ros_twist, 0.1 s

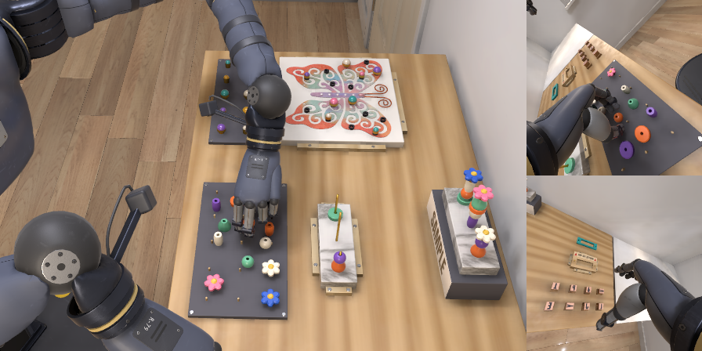R 588 -185 243, 0 0 -100, 100 0 0, 96, tips 15 -12 123, 21 106 124, 4 106 125, -13 107 122, -28 104 102. L 469 209 22, 0 0 -100, -23 97 0, 31, tips 15 -24 124, 24 -69 125, 6 -69 126, -10 -40 66, -21 -39 60. Camera 782 -426 890, -28 62 -73, 91 41 0

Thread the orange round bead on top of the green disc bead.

right_twist: {linear: {x: 0.000, y: 0.000, z: 0.000}, angular: {x: 0.00, y: 0.00, z: 0.00}}
right_gripper: {position: 0.096}
right_thumb: {thumb_x: 0.000, thumb_y: 0.000, thumb_z: 0.000}
right_index: {index_x: 0.000, index_y: 0.000, index_z: 0.000}
right_middle: {middle_x: 0.000, middle_y: 0.000, middle_z: 0.000}
right_ring: {ring_x: 0.000, ring_y: 0.000, ring_z: 0.000}
right_little: {little_x: 0.000, little_y: 0.000, little_z: 0.000}
left_twist: {linear: {x: 0.000, y: -0.001, z: -0.019}, angular: {x: 0.00, y: 0.00, z: 0.00}}
left_gripper: {position: 0.023}
left_thumb: {thumb_x: -0.001, thumb_y: -0.026, thumb_z: 0.000}
left_index: {index_x: 0.000, index_y: 0.020, index_z: 0.000}
left_middle: {middle_x: 0.000, middle_y: 0.025, middle_z: 0.000}
left_ring: {ring_x: 0.000, ring_y: 0.000, ring_z: 0.000}
left_little: {little_x: 0.000, little_y: 0.000, little_z: 0.000}
